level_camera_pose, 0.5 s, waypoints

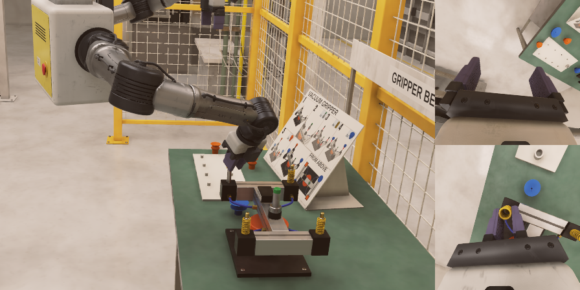R 75 550 1390, -30 86 40, 80 1 59, 19. L -2 312 2215, 0 100 0, 45 0 -89, 94. Camera 740, 2 34 94, 100 -6 0
R519638598470586540580501559019 L500578804500600500545500411094

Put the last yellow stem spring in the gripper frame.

R519639598470586540580501559000
